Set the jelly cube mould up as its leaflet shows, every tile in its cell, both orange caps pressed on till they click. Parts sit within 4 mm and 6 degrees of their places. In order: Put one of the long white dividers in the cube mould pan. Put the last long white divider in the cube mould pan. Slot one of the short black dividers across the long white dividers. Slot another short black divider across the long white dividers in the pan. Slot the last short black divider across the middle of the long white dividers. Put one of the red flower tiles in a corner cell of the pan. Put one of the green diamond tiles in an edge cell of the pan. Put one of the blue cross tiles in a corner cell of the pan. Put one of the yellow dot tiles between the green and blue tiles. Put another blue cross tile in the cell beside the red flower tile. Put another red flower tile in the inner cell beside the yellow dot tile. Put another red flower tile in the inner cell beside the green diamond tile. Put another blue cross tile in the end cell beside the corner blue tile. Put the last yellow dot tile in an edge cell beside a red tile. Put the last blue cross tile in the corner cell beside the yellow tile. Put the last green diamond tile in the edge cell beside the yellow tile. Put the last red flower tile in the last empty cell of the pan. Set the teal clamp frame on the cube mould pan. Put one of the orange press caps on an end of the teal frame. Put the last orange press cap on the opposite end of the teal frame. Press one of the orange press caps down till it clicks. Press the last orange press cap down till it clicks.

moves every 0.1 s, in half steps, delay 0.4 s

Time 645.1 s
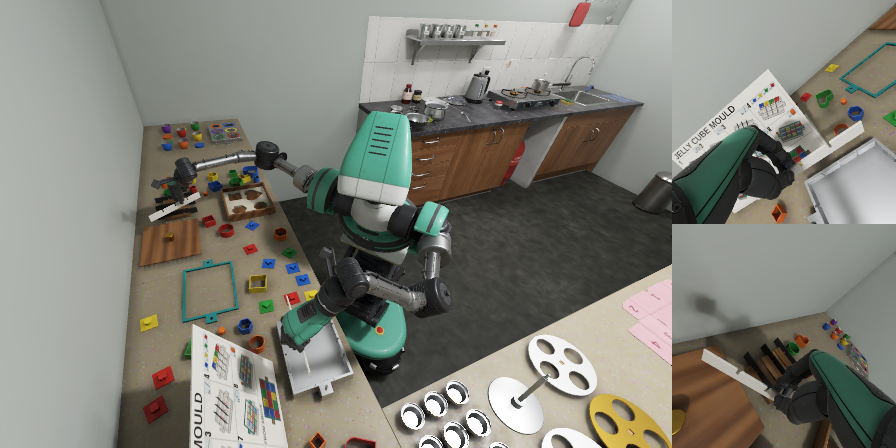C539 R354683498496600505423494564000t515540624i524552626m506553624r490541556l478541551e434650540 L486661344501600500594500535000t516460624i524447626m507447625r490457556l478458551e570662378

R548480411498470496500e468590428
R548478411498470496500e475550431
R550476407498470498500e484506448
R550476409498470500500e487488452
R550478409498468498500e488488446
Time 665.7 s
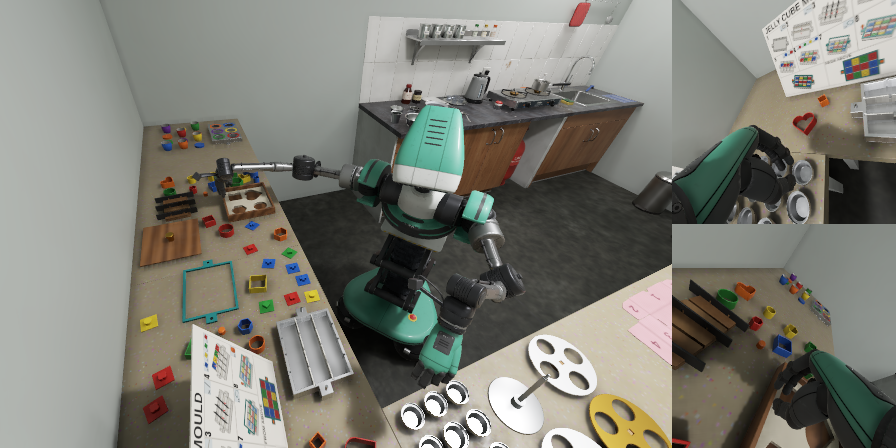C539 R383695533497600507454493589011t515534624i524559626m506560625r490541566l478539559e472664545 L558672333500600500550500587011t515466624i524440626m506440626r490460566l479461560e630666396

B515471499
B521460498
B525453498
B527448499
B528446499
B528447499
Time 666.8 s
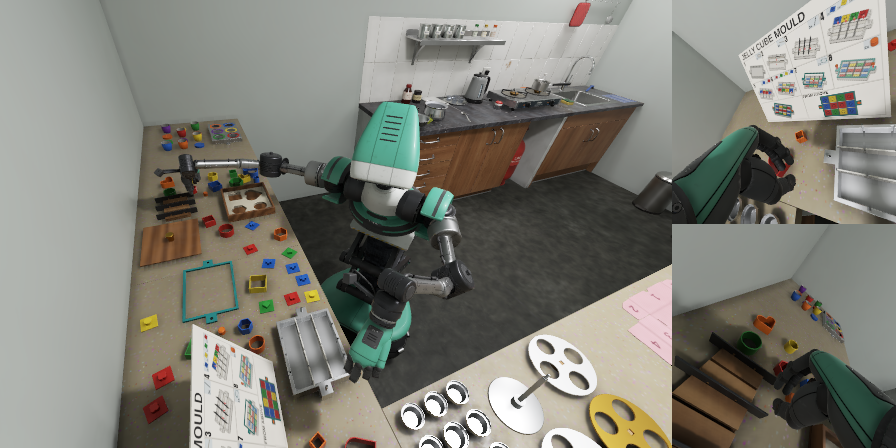C539 R344695536497600507455493589011t515534624i524559626m506560625r490541566l478539559e433664547 L517672335500600500550500586011t515466624i524440626m506440626r490460566l479461560e590666398

hold
hold
hold
hold
hold
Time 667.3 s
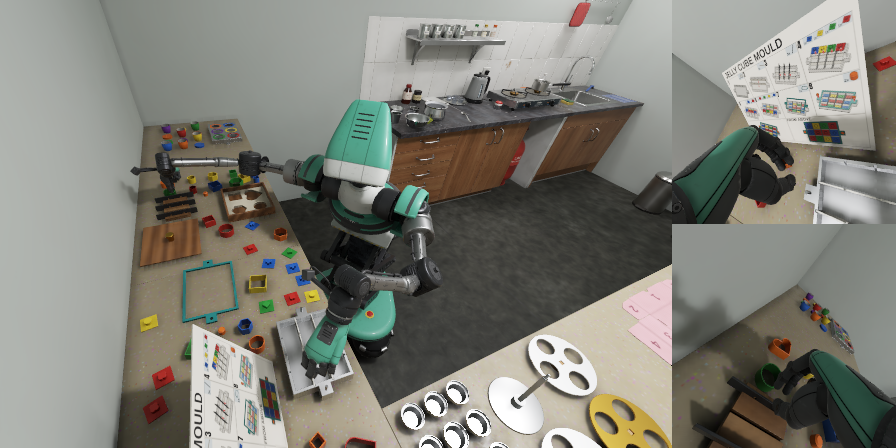C539 R324696538497600507455493589011t515534624i524559626m506560625r490541566l478539559e414664548 L497672336500600500551500586011t515466624i524440626m506440626r490460566l479461560e571665399

hold
hold
hold
hold
R500502500
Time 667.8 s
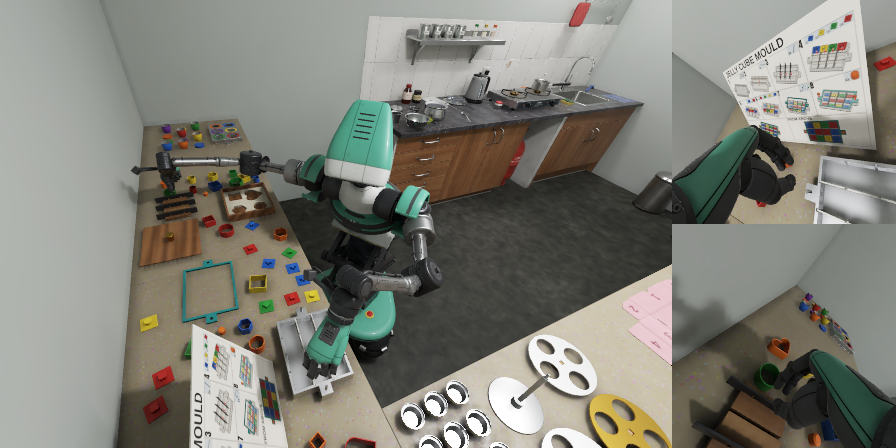C539 R325695538497600507455492589011t515534624i524559626m506560625r490541566l478539559e415664548 L498672336500600500551500586011t515466624i524440626m506440626r490460566l479461560e571666399

R501516494
R503532490
R503538492
R500536498
R500522500
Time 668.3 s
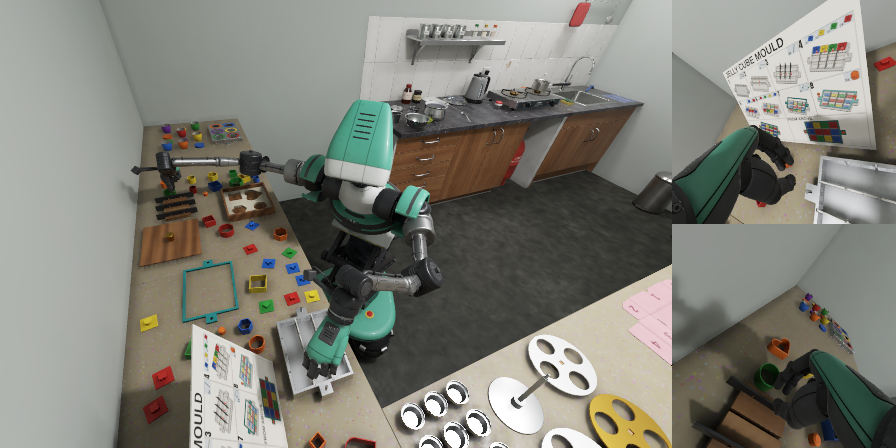C539 R325695537497600507455492589011t515534624i524559626m506560625r490541566l478539559e415664548 L498672336500600500551500586011t515466624i524440626m506440626r490460566l479461560e571666399

hold
hold
Rt500501501i499496500m500497500
Rt500504501i499494500m500495500
Rt500504500i500494500m500495500
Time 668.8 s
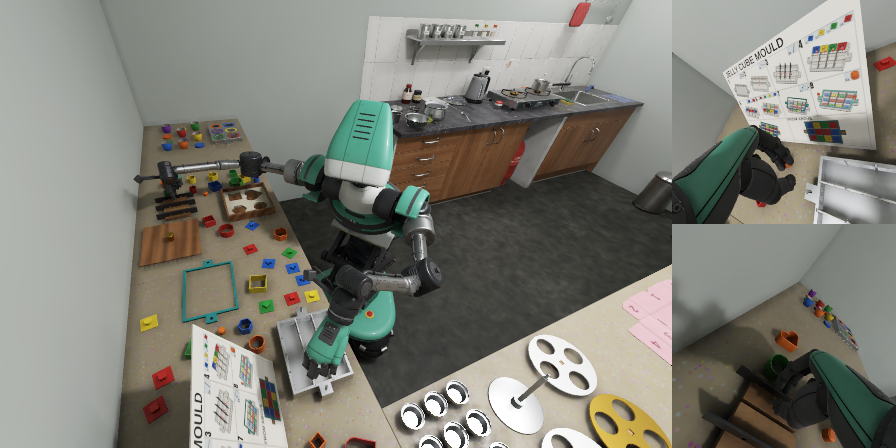C539 R325703536497600507455492589011t515534624i524559626m506560625r490541566l478539559e415665549 L498672336500600500551500586011t515466624i524440626m506440626r490460566l479461560e571666399

Rt500506500i500495500m500495500
R500496500t500506500i500499499m500495500 L502498502
R500482500m500495500 L513500509
R502466498500498500500t501506497i499495498m500497498 L528500519
R511448489500494500500t502512495i498491498m499495496r500500497l501500498 L550500536
R525442477500490500500t502517492i498489496m499492494 L571498552
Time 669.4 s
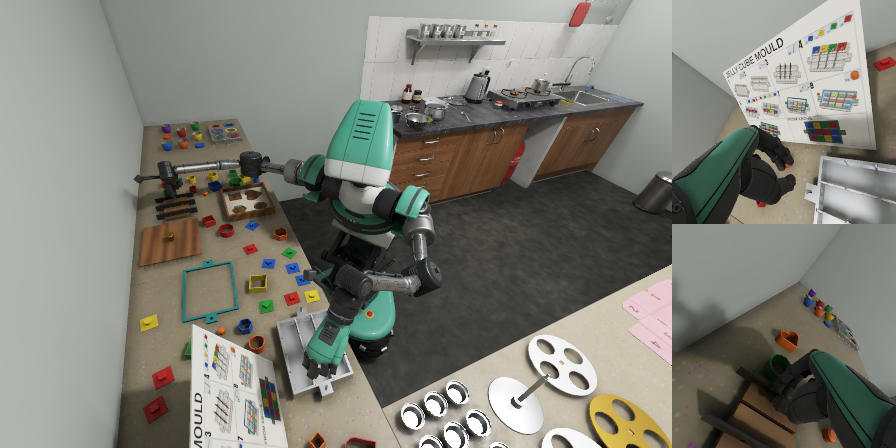C539 R325703536497600507455492589002t515538625i524554626m506555626r490541566l478539559e415665549 L498672336500600500551500586011t515466624i524440626m506440626r490460566l479461560e571666399

R543458458500480500500i498490497l501500497 L582500559
R559482440500470500500t502517493r500500497 L586500564
R570498429500466500500l500500498 L587500566
R575500424500464498500r500500497l500500498 L588500564e594508524
R575500422498462498500 L588500564
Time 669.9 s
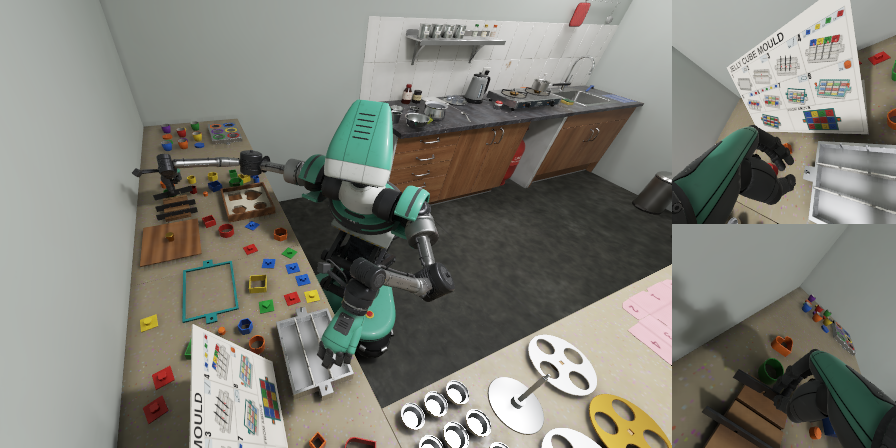C539 R328693533496600506451493587000t515540624i524552626m506553625r490541564l479539558e415664550 L508672343500600499550501586011t515466624i524440626m506440626r490460566l479461560e583671398

R575500422498462498500r500500497l500501498 L588498564
R575502422498462498500 L586498562504502498500
R575502422498464498500r500501497l500501498 L578500557
R575500422500464498500 L558500543
R573500421500462498500l500501498 L537498528
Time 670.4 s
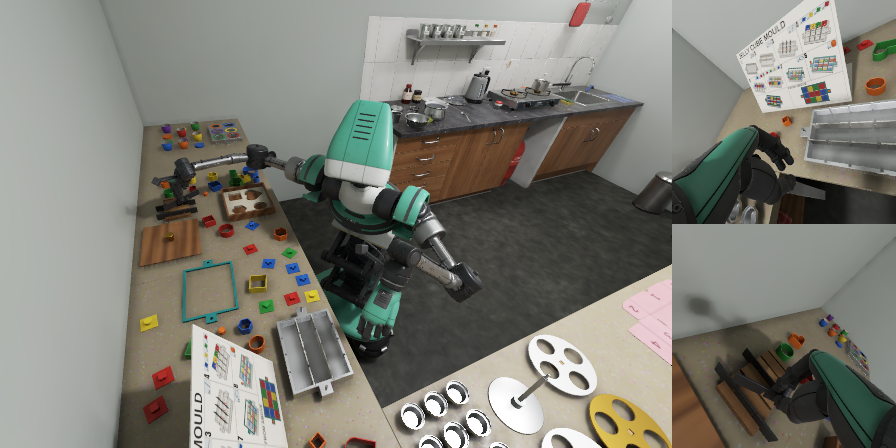C539 R346691514494600505427492567000t515540624i525552626m506553625r490540560l479539555e420662561 L531672361500600498550502586011t515466624i524440626m506440626r490460566l479461560e608675404

R573502420498462498500r499501499 L517498514
R573500421498464498500
R571500421500464500500
R573500423500462500500r500501499
R573500423498462498500
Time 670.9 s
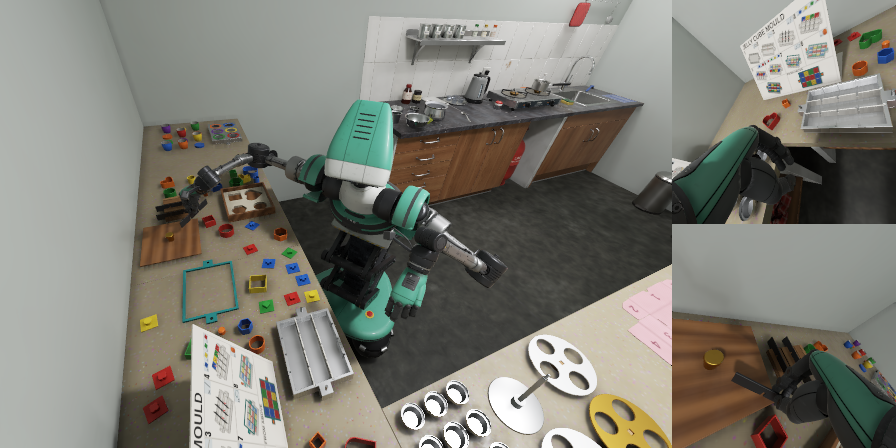C539 R366691493492600503408492538000t515540624i525552626m506553625r491541557l478541552e420661562 L549672374500600499551501586011t515466624i524440626m506440626r490460566l479461560e628671417

R573498423498464498500e484506462
R573498421500464500500e483502452
R573498421500462500500
R573500423498462498500
R573500423498464498500
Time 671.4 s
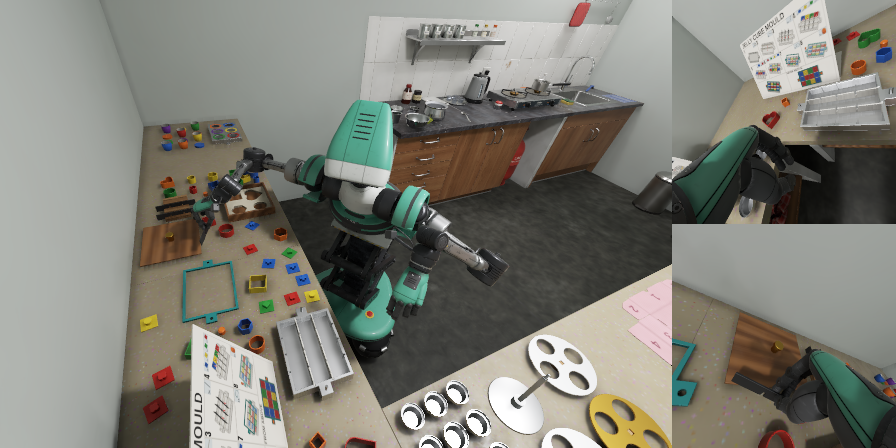C539 R386691471492600500400492504000t515540624i525552626m506553625r490542556l478541551e416664554 L549672374500600500551500586011t515466624i524440626m506440626r490460566l479461560e629671417

R573500423500464500500
R571498421500462500500
R571498421498462500500e497504435
R573500423498464500500e499502437
R573500423498464498500
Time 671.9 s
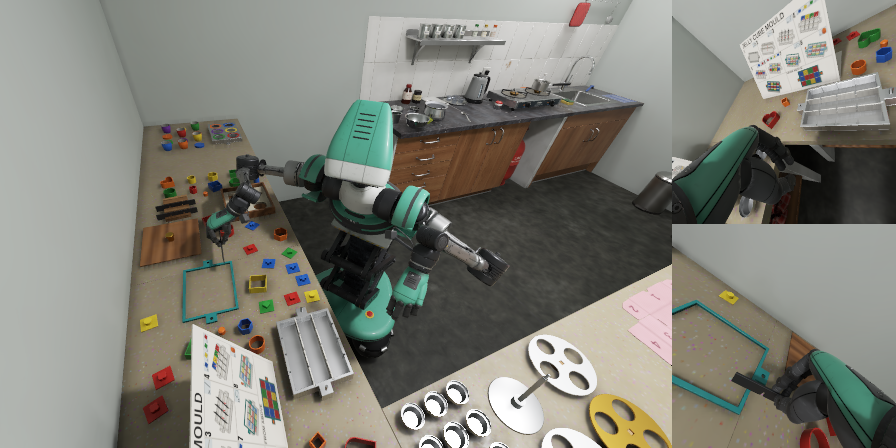C539 R407691449493600497405492469000t515540624i525552626m506553625r490543556l478541551e413665539 L549672374500600500551500586011t515466624i524440626m506440626r490460566l479461560e629671417

R573498423498462498500
R573498423498462500500
R573500423500464500500
R573500421500464500500e520498432
R573498421498464500500t503518493i497491496m499493497
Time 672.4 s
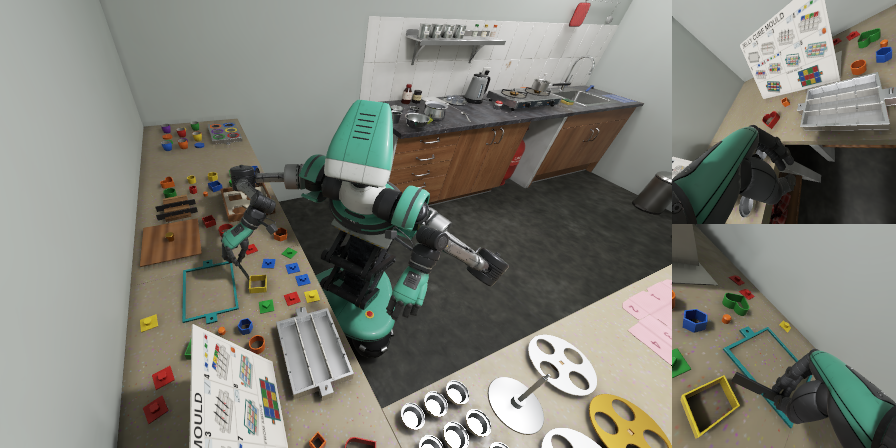C539 R427691428494600495422492438000t515540624i525552626m506553625r490543556l478541551e412667520 L549672374500600500551500586011t515466624i524440626m506440626r490460566l479461560e629671417

R571498423498464500500
R571500423498462500500
R571498421498462500500
R573498421498464498500e537496438
R573498423498464498500e543492438
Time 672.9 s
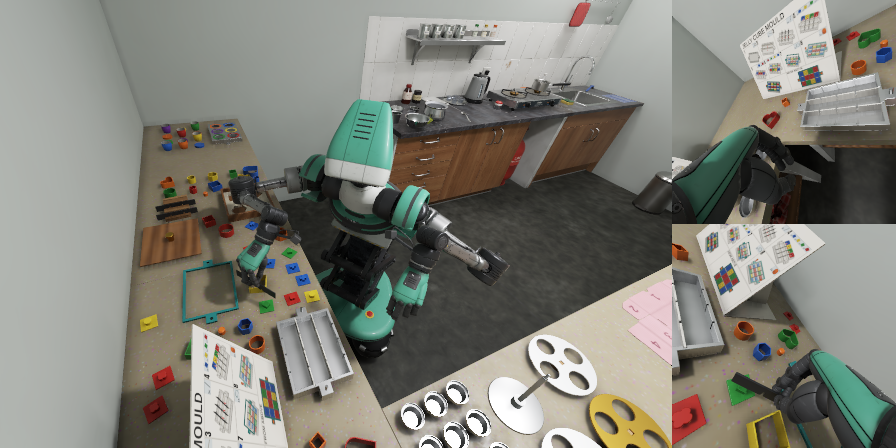C539 R447690406496600493448492415000t515540624i524551626m506553625r490543556l478541551e417668500 L549672374500600500551500586011t515466624i524440626m506440626r490460566l479461560e629670417

R571498423498462500500e549496439
R571496421498462500500e555496442
R571500421498464498500e563496441
R571498421498464498500
R571498423498464500500
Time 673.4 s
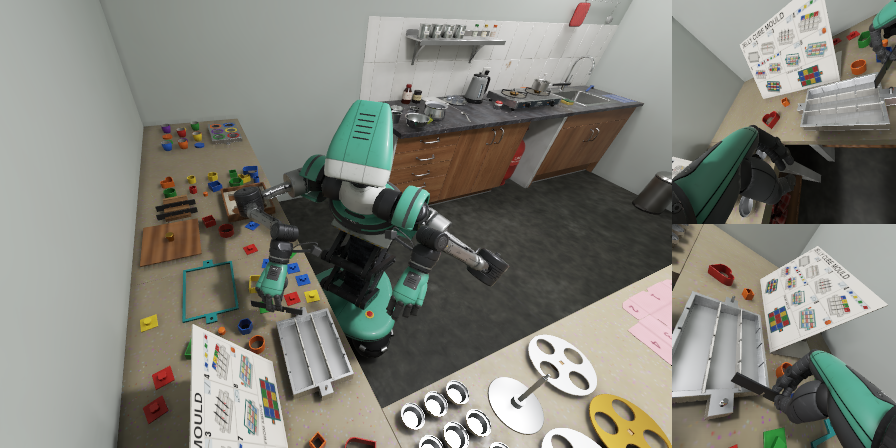C539 R467691385499600493480493402000t514540624i524551626m506554625r490543556l478541551e428668482 L549672374500600500551500586011t515466624i524440626m506440626r490460566l479461560e629671417

R571498425498464500500
R564498429498466498500e598470452
R546498447496476498500e576464468
R526496467496486500500e554474482
R510496485e529488491
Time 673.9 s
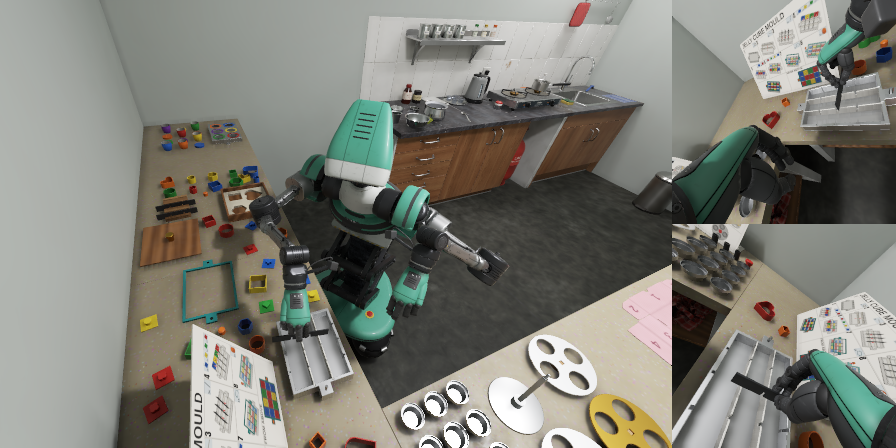C539 R487690363501600493515493401000t514540624i524551626m506554625r490543556l478541551e447666465 L549672374500600500551500586011t515466624i524440626m506440626r490460566l479461560e629670417

Re506496499
R498498500498500500500
hold
R500500500
R500506500498506500500
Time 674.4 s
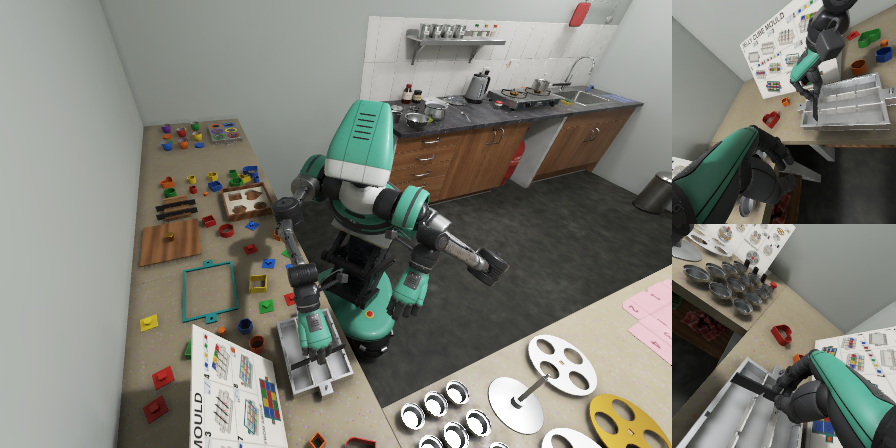C539 R499690351503600493535492407000t514540624i524551626m506554625r490543556l478541551e466659457 L549672374500600500551500586011t515466624i524440626m506440626r490460566l479461560e629671417

R498516502496512502500e477502508
R498520504494514501500e471500509
R500518504494514501500e475498507
R500512504m500492496
R500504502500502500500
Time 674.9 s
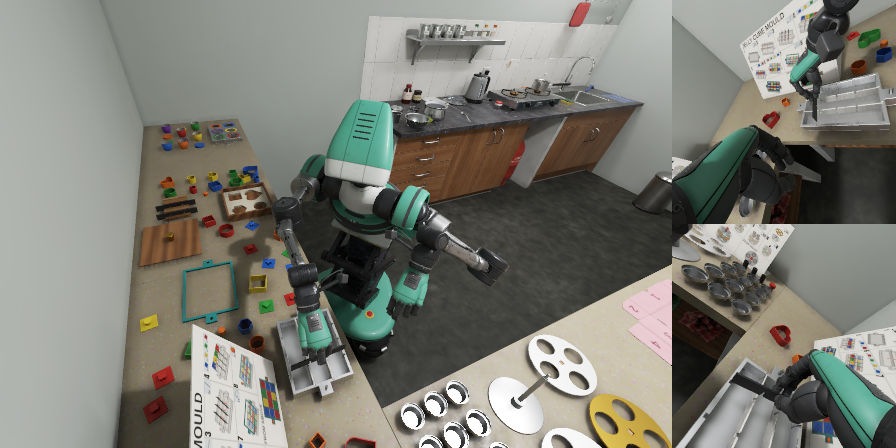C539 R499691351503600491533491406000t514540624i524551626m506554625r490543556l478541551e465660457 L549672374500600500551500586011t515466624i524440626m506440626r490460566l479461560e629671417

hold
hold
hold
hold
hold
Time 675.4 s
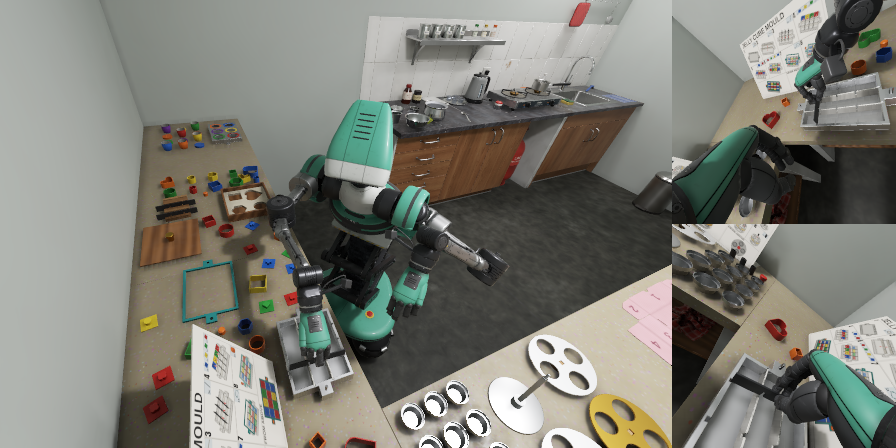C539 R498694351501599487525488404000t514540624i524551626m506554625r490543556l478541551e460660459 L549672374500600500551500586011t515466624i524440626m506440626r490460566l479461560e629671417

R502498500
Re502490500
hold
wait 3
R498498500500502500500
R500500500
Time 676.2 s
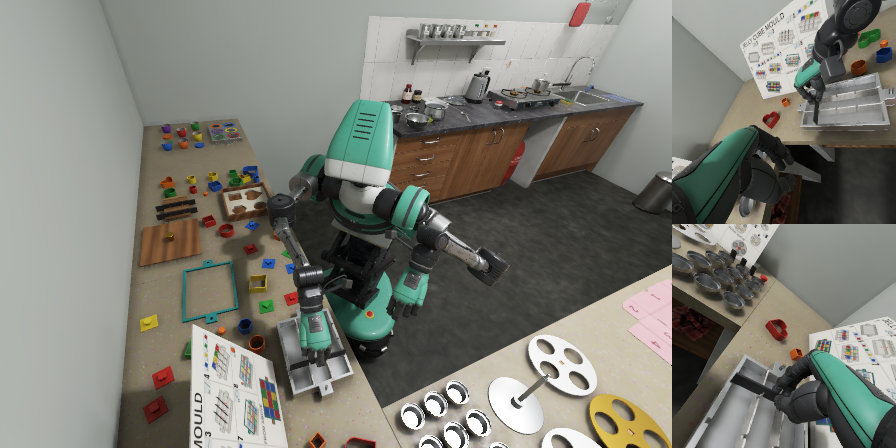C539 R499694351501599488525488404000t514540624i524551626m506554625r490543556l478541551e461658459 L549672374500600500551500586011t515466624i524440626m506440626r490460566l479461560e629670417

R500504502
R500508502
R502506502
R504504502500500498500
R502506500502500496500
R500508500503500492500
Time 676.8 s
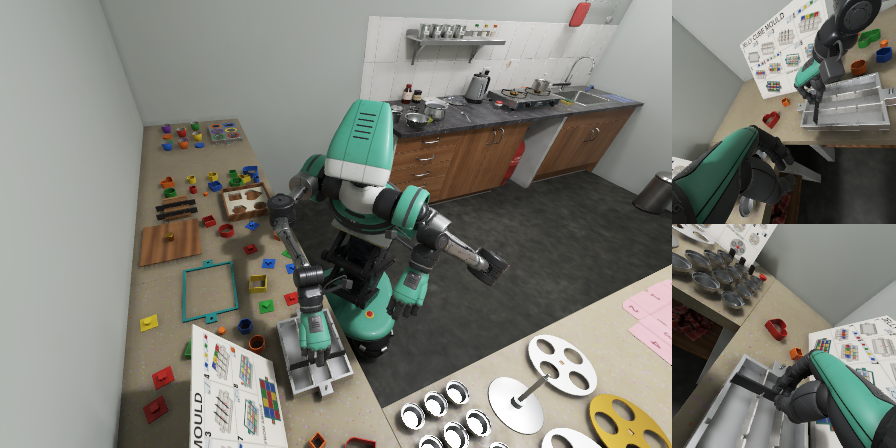C539 R499695351501599488524488404000t514540624i524551626m506554625r490543556l478541551e460659459 L549672374500600500551500586011t515466624i524440626m506440626r490460566l479461560e629670417

R498510500503500490500
R500508500t505517494m499491496
hold
hold
R502508502
